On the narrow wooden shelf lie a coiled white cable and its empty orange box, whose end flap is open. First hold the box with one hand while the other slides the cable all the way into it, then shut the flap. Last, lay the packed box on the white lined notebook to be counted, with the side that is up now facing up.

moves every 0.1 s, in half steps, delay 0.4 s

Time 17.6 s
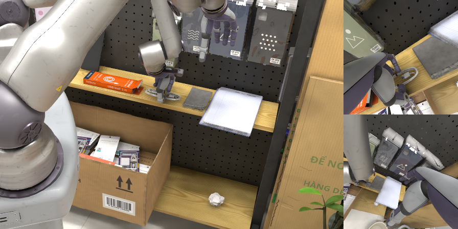C535 R537626522501600500548500588106t516488636i528615637m506616638r482616634 L506700570501600494478494403011t518474615i525425613m505468579r489472571

L482502505490500503500
L479502507
L476504506
L476504506
L479504507
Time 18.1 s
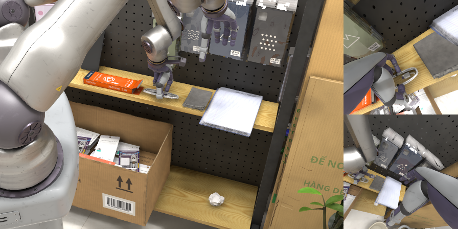C535 R537626522501600500548499588106t516488636i528615637m506616638r482616634 L504699569496597475482475405011t517474615i525425613m505468579r489472571

L482504505
hold
L496504500
hold
hold
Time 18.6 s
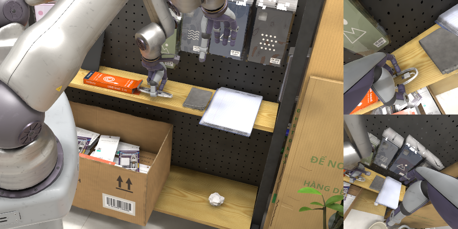C535 R537626522501600500548500588106t516488636i528615637m506616638r482616634 L499699571496597474481474405011t517474615i525425613m505468578r489472571

L496506500512498496500t500497499i500502500
L496508500524498494500t500499500i500499500
L499510498529500491500t500501500
L502506499529502491500t500502501i500498500
L502496499520502494500t500502501i500497500
L502484499t500503501i500497500
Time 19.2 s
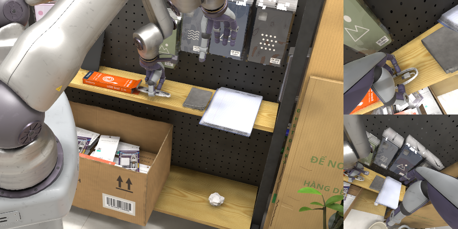C535 R537626522501600500548500588106t516488636i528615637m505616638r482616634 L498699571498598480481480404011t517474615i525425613m505468578r489472571

L501470502502500499500t500509506i501491509m500499509r500500508
L500460500t500512514i501487521m500498510r500499510
L495456503t500514518i501482523m500497510r500498510
L487460505499502498500t498514513i501489514m500497510r500498509
L466466513499506494500t499510506m500497509r500499507
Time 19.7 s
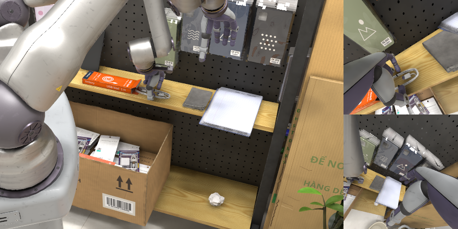C535 R537626522501600500548500588106t516488636i528615637m506616638r482616634 L498698572503600497480497402017t517478616i526421613m506468579r489472571

L445474520499508489500t501505502i500495501m500498507
L427482525499510485500
L419486527498512483500t501501500
L420490529497512486500t499501500
L419492527498510488500
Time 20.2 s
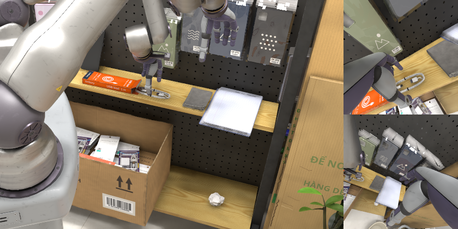C535 R537626522501600500548500588106t516488636i528615637m505616638r482616634 L493687574506600496477498403049t516498636i527402638m505464596r489470587

L420498524500506491500
L420504524500504496500r500499501
L421508526
L424510524
L441508517
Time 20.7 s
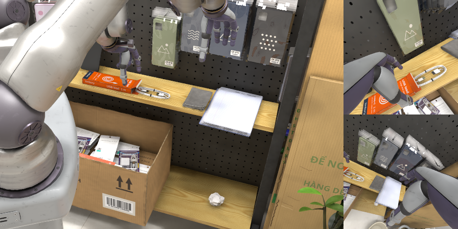C535 R537626522501600500548499588106t516488636i528615637m505616638r482616634 L472684581519598493467499405053t516500637i527398638m506464598r489470587

L463506511
L483502507
L495500503
L500500500
hold
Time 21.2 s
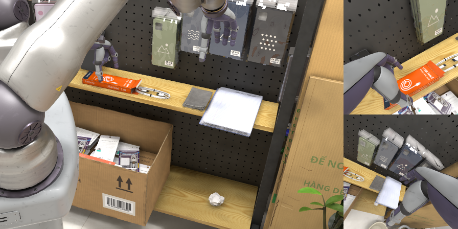C535 R537626522501600500548499588106t516488636i528615637m506616638r482616634 L453686587520598493466500406053t516500637i527398638m505464598r489469588

hold
Lt500501500i500498500m500498505r500500501
Lt500505500i501494500m500489515r500494514
Lt500509500i501491500m500464533r498473536
Lt500510499m500433534r496441543
Lt500507499i500495500m500444521r494432528
Li500496499
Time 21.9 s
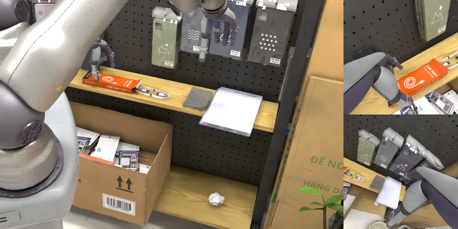C535 R537626522501600500548500588106t516488636i528615637m506616638r482616634 L452686587520598493466500406055t516501637i527397638m505462602r489469590

Lm500482499r498478500
Lr499486498
hold
hold
hold
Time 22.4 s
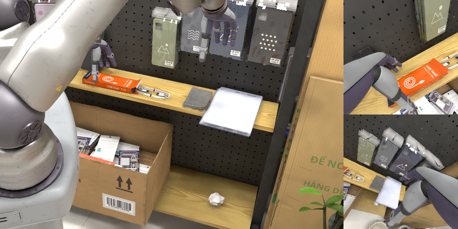C535 R537626522501600500548500588106t516488636i528615637m505616638r482616634 L452686587520598493466500406106t516512636i528386638m505394639r483395635

Rm500494501r500499500
Rm500468498r502483502
Rm500440483r505447493
Rm500437468r506427470
Rm500457464r504442461
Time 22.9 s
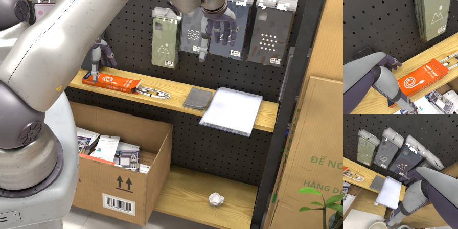C535 R537626522501600500548500588106t516488636i528615637m506614638r482616634 L452686587520598493466500406106t516512636i528385637m506385638r482384634

Rr502470464
Rm500494490
Rm500498497r500496491
Rr500499496 Lt500493501i500502501m500503500r500503500
R496506502500502504500 L500504500t500491501i500505501m500505500r500505500
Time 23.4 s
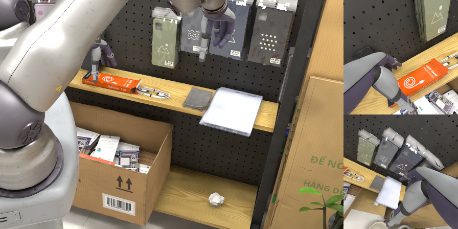C535 R537626522501600500548500588072t517488636i528615637m506538602r489534598 L452686587520598493466500406106t516512636i528385637m506385638r482384634

R493512504502506508500r500500499 L498508501t500492501m500505500r500505500
R487522509503510514500 L498512501t500495500i500504500m500505500r500505500
R483530511504514520500 L500514500t500495500i500504500m500505500r500505500
R479538516502516526500 L500516500t500496500i500504500m500505500r500505500
R477540517503518528500 L499516498t500495500i500504500m500505500r500505500
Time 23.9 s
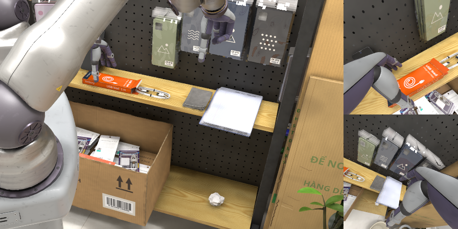C535 R537628523498600501550500587071t517488636i528615637m506537599r489531588 L452687587519598493466500406098t517504637i528390638m505389638r483389634

R472542519504518529500 L499518498t500495500i500503500m500505500r500505500
R474540518505518531500 L500516500t500495500i500503500m500505500r500505500
R474542518505518531500 L499512503t500495500i500503500m500505500r500505500
R475542518504520529500 L500508500t500496500i500503500m500505500r500505500
R475542518504520529500 Lt500496500i500503500m500505500r500505500
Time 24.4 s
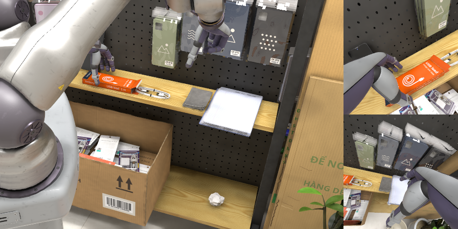C535 R530637527476597507562510578071t517488636i528615637m505537599r489531588 L451691587519598493466500406083t517496637i527396638m506397638r484397634

R477540517504520529500 Lt500496500i500503500m500505500r500505500
R478540518504520529500 Lt500496500i500503500m500505500r500505500
R478540518504518529500 Lt500496500i500503500m500505500r500505500
R480540517506518529500 Lt500496500i500503500m500505500r500505500
R480540517506520529500 Lt500496500i500503500m500505500r500505500
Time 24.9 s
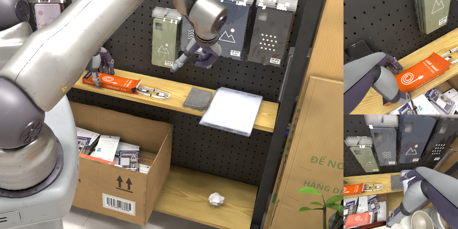C535 R522649533452586518570525567071t517488636i528615637m506537599r489531588 L451693587519598493466500406071t517490637i527401638m506405638r484405634

R478540518505520531500 Lt500497500i500503500m500505500r500505500
R478542518505520531500 Lt500502500i500504500m500501500r500505500
R480540517506520529500 Lm500499500r500505500
R482540516506518529500 Li500504500r500499500
R483540520504518529500 Li500504500
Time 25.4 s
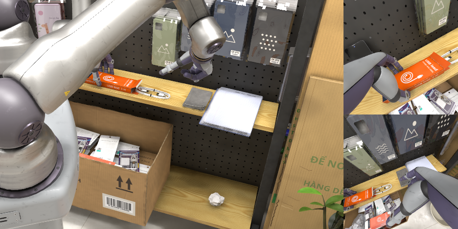C535 R515659538435568532572542556071t517488636i528615637m506537599r489531588 L451693587519598493466500406061t517486637i526405638m505412638r485412634

R487542523504518529500 Li500504500
R489540526505518527500 Li500505500
R493540531506518524500 Li500505500
R495540534505516522500 Li500501500m500501500
R497540533503514523500 Lt500494500i500502500m500502500r500501500
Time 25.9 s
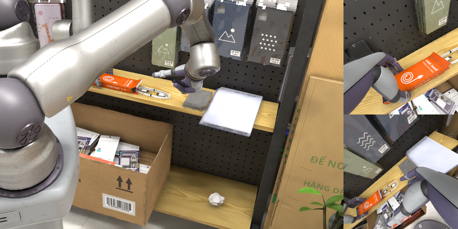C535 R510669544425547547566559546071t517488636i528615637m506537599r489531588 L451693587520598493466500406060t517488637i526411638m505411638r485413634

R499536532504514520500 Lt500490499i500504499m500503499
R499530528504512516500 Lt501488499i500506499m500503499r500502500
R500522521502510512500 Lt501490499
R500514513502506508500 Lt501489499i499508499m500504499
R501508506 Lm500504500
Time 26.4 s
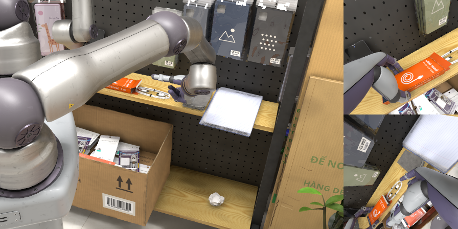C535 R509679554425528560558571539071t517488636i528615637m505537599r489531588 L451693587519598493466500406057t516486637i526413638m506413638r485413634

R501502502500502500500 Lr500502500
hold
R500500500
hold
R499506498
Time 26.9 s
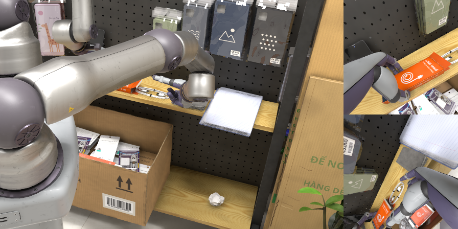C535 R509683557426523564555574537071t517488636i528615637m506537599r489531588 L451693587519598493466500406055t517485637i526414638m505414638r485414634

R501510497
R502510499
R502508499
R500508500
R500508500
R500508500
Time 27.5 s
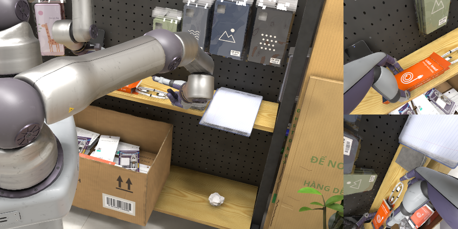C535 R509684557427523564555574537071t517488636i528615637m505537599r489531588 L451693587519598493466500406055t517485637i526414638m506414638r485414634

R500508500
R500508500
R500506500
R500506500
R500500500
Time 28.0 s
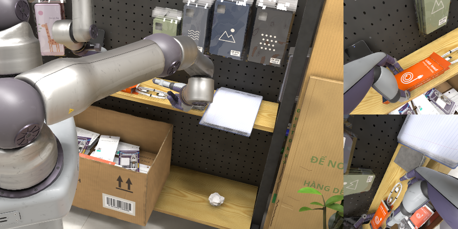C535 R509686557427523564555574537071t517488636i528615637m506537599r489531588 L451693587519598493466500406055t517485637i526414638m505414638r485414634

Ri500501500
hold
hold
hold
hold
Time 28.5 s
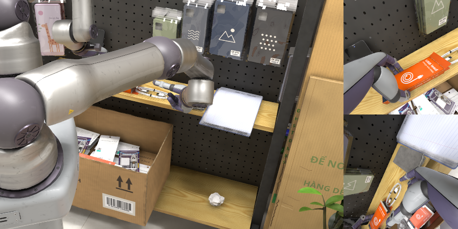C535 R509687557427523564556574537071t517488636i528614638m506537599r489531588 L451693587519598493466500406055t517485637i526414638m505414638r485414634

R494498501499502503500
R488496502
R480496506
R475496509
R464498510
R457498513
R454500515
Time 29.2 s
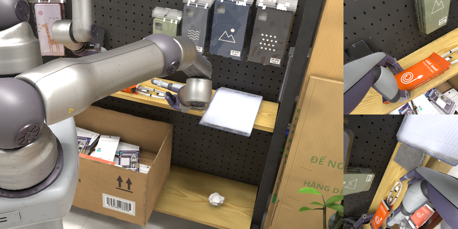C535 R507686557427522565555575536071t517488636i528614638m506537599r489531588 L451693587519598493466500406055t517485637i526414638m505414638r485414634

R454500515
R454500515
R456498514
R456498514
R456500514
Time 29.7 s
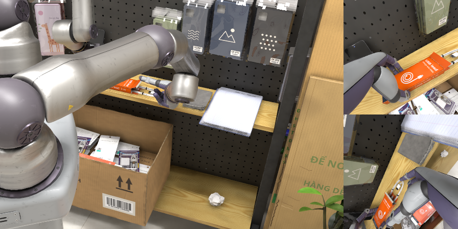C535 R495686561427522565555575537071t517488636i528614638m506537599r489531588 L451693587519598493466500406055t517485637i526414638m506414638r485414634

R457500513
R459500512
R461500512
R464500510
R469500510
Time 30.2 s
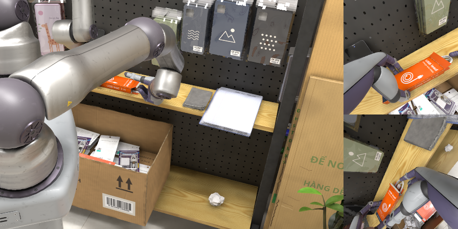C535 R483686565427522565555575537071t517488636i528614638m505537599r489531588 L451693587519598493466500406055t517485637i526414638m506414638r485414634

R477500508
R482500505
R488502504
hold
R502500499
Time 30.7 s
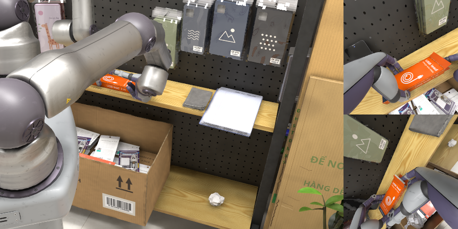C535 R474686568427522565555575537071t517488636i528614637m506537599r489531588 L451693587519598493466500406055t517485637i526414638m505414638r485414634

R517498493
R533494489
R541488488
R535478489
R518466495
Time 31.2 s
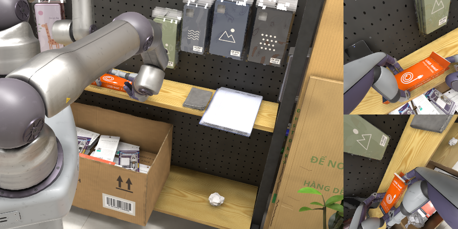C535 R474686568427522564555575537071t517488636i528614638m505537599r489531588 L451693587519598493466500406055t517485637i526414638m505414638r485414634

R498458501
R477466508
R467482511
R472506508
R488520504
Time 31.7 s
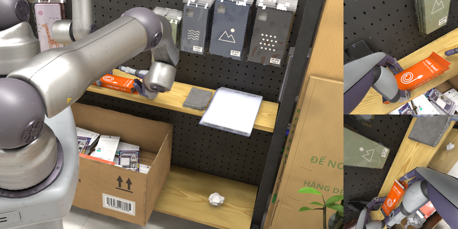C535 R480679566427522565555575537071t517488636i528614637m506537599r489531588 L451693587519598493466500406055t517485637i526414638m505414638r485414634

R500526500
R508526498
R510526497
R505526497
R500518500
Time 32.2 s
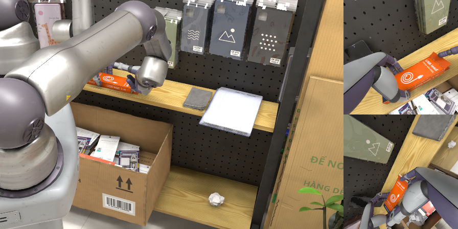C535 R475680568427522564555575537071t517488636i528614638m506537599r489531588 L451693587519598493466500406055t517485637i526414638m506414638r485414634

R496514502
R492508502
R488502504
R487500505
R488500504
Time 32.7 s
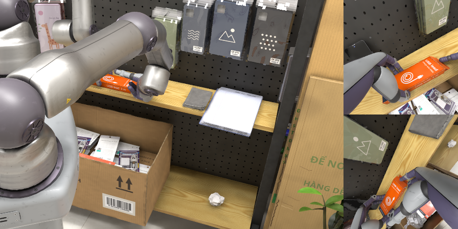C535 R476686567427522564555575537071t517488636i528614638m505537599r489531588 L451693587519598493466500406055t517485637i526414638m506414638r485414634

R490500503
R490500503500500500500
R490502503
R490500503i500497501
hold
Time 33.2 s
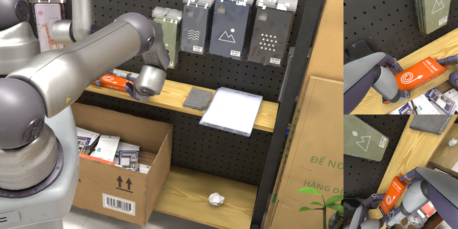C535 R474686568427522565555575536072t517488636i528616637m505537599r489531588 L451693587519598493466500406055t516485637i526414638m505414638r485414634

R496500500
R507496496i500496501
R520488492
R533472489i500496501
R539460488i500500501
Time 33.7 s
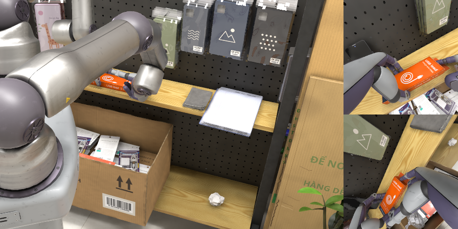C535 R473686569428523565556575536072t517488636i529616637m506537599r489531588 L451693587519598493467500406055t516485637i526414638m506414638r485414634

R525472491i500502500
R508490498
hold
hold
R492520502 Lt502487499i500508499r500502499
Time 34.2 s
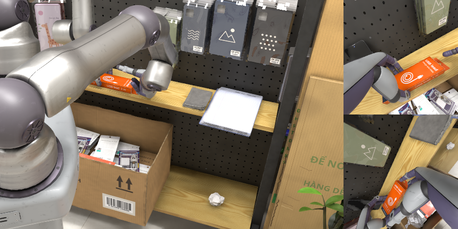C535 R480679566427522565555575536071t517488636i528613638m505537599r489531588 L451693587519598493466500406055t517485637i526414638m506414638r485414634

R484538504 Lt502484498i500510499m500504499r500503499
R480534506
R479522507 Lt501483498i499511499m500505499r500502500
R480510508
R480504506
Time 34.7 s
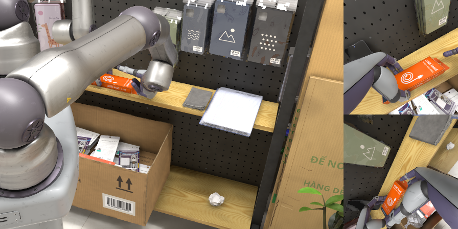C535 R478683567427522565555575537071t517488636i528614638m505537599r489531588 L451693587519598493466500406055t517485637i526414638m506414638r485415633

R486502503
R490500503
R488500504
R486502503
R486502503
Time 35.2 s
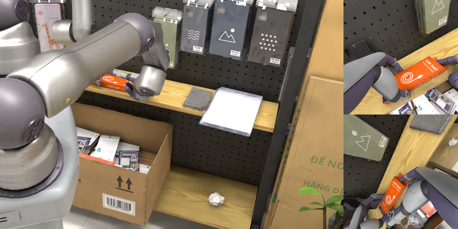C535 R474686568427522565555575537071t517488636i528615637m506537599r489531588 L451693587519598493466500406054t517485637i526414638m505414638r485415634

R484502504i500498501
Ri500497501
R491502500i500496501
R506496495
R526490489i499495502
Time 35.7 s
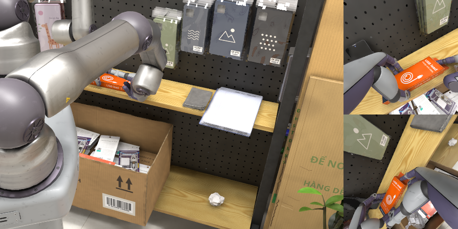C535 R472686569428523566557574536072t517488636i529617637m505537599r489531588 L451693588519598493467500406054t517485637i526414638m505414638r485415634

R536474488i499495502
R539466488i500499501
R525476491i500501500
Ri500502499
hold
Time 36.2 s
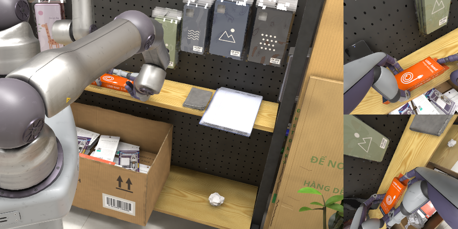C535 R476683567427522565555575536070t517488636i528613638m505537599r489531588 L451693587520598493466500406054t517485637i526414638m506414638r485415634

hold
R505496488
R510492472
R521486450
R527480431 L500498500
R535476416 L502492499
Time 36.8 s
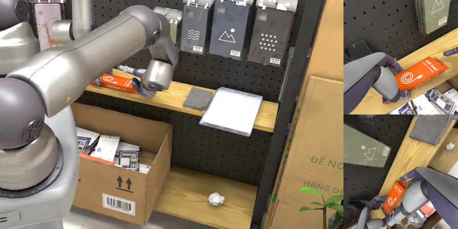C535 R480680566427522565555575537071t517488636i528614638m506537599r489531588 L451693587520598493466500406054t517485637i526414638m506414638r485415634

R536474409499498498500 L504486495
R543474405500496496500 L517480489500496500500
R545474409501494493500 L533476481500494500500t500483498
R551476412500490491500 L557478470500490500500
R555476412498488488500 L575482463500486500500
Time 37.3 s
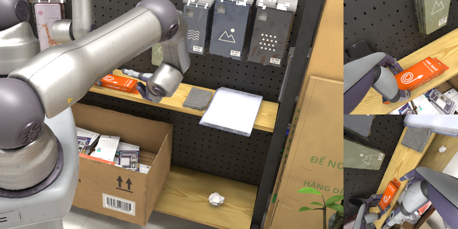C535 R486675549427523565556575536071t517488636i528614638m505537599r489531588 L452692587520598493466500406054t517485637i526414638m506414638r485415634

R556478417498488488500 L584486458500484500500
R557476416500488487500 L591486454500484500500
R557476416499488485500 L595488457501482502500
R558476413499488485500 L598492458501480502500
R559478415499486485500 L599496461500478500500
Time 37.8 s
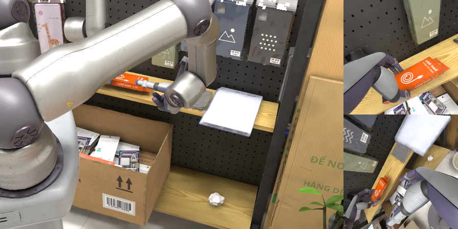C535 R500669524425529560559570540071t517488636i528614638m506537599r489531588 L465687580520598495475500403054t517485637i526414638m506414638r485415634

R557478416499486485500 L599498464500476500500
R557476416497488486500 L598500467498476501500
R559476415497488486500 L599500466498474501500
R558478417499488485500 L599500466500474500500
R558478417500488487500 L599500466499476498500
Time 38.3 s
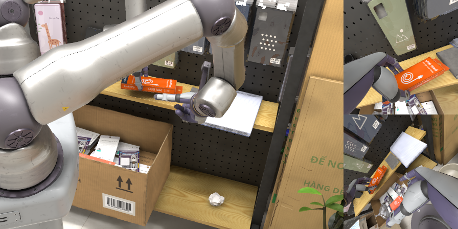C535 R515663500424540551564562546071t517488636i528614638m505537599r489531588 L492684569521598499494501400054t517485637i526414638m506414638r485415634

R555478424500490487500 L598500467499476498500
R548480432498490488500 L600500467499474498500
R537486449498492492500 L597502469500476500500
R522492468499496494500 L591504475500478500500
R510496485 L584506479499480498500
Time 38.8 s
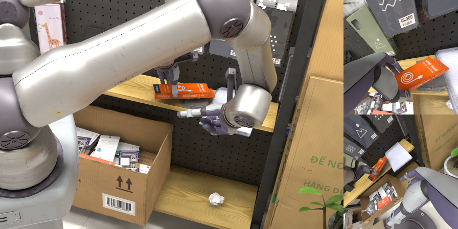C535 R531657477425551543566553552071t517488636i528614638m505537599r489531588 L519684559520598504518500402054t517485637i526414638m506414638r485415634

L579508483499482498500
L571510485501484497500
R500500500 L561508488501486497500
L545504492501490497500
L529502496501494497500
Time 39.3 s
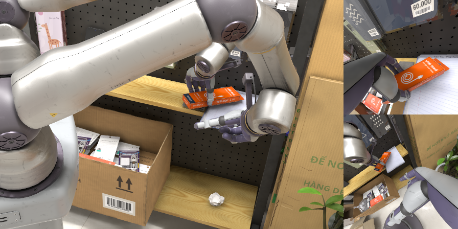C535 R538654466427556539568550555071t517488636i528614638m506537599r489531588 L544685552518598508539500408054t517485637i526414638m506414638r485415634

L515502499
hold
hold
hold
L500502500
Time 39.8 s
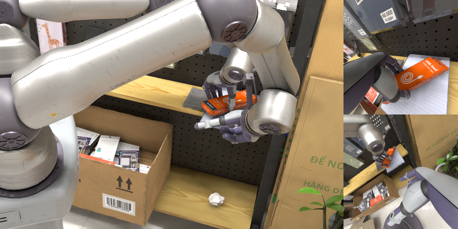C535 R538654466427556539567550555071t517488636i528614638m505537599r489531588 L556687549518598510548500412054t517485637i526414638m506414638r485415634

L500504500
L500508500
L500510500
L500510500
L500508500
L500508500
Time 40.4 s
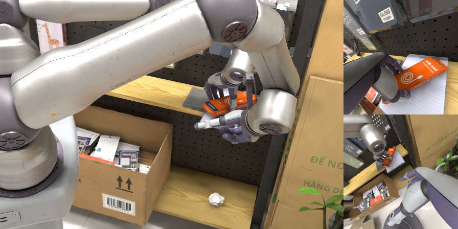C535 R538654466427556539567550555071t517488636i528614638m506537599r489531588 L556688549518598510548500412054t517485637i526414638m505414638r485415634

L500510500
L500500500
hold
hold
hold
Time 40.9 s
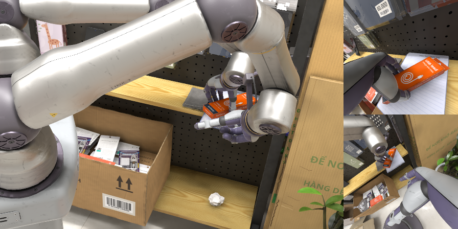C535 R538654466427556539567550555071t517488636i528614638m506537599r489531588 L556690549518598510548500412054t517485637i526414638m505414638r485415634

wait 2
Lt501484498i500510499r499502500
Lt501492499i500505499m500502499r500501500
Lt500501500i500499500m500499500r500500499
Lr500499500
Lt500501500i500499500m500498500r500498500
Lt500501500i500498500m500498500r500497500
Lt500503500i500497500m500497500r500496500
Lt500508500i501491500m500492500r499491500
Lt500508500i501490500m500490500r499490500
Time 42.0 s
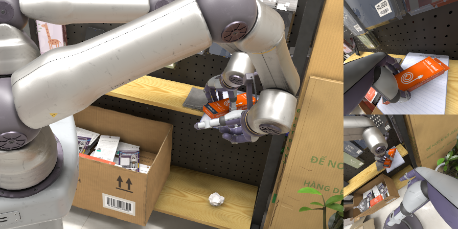C535 R538654466427556539567550555071t517488636i528614638m505537599r489531588 L556690549518598510548500412058t517487637i526412638m506413638r485413634

Li501493500
Lt500502500
hold
hold
hold
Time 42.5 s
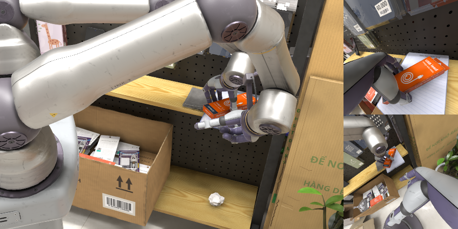C535 R538654466427556539567550555071t517488636i528614638m505537599r489531588 L556690549518598510548500412077t517495637i527402638m506402638r484402633

hold
L500496500
L497488499
L495476498
L492464497
L482458496498504501500
L467456497499512503500
L451458497499520503500
L438460494499524503500
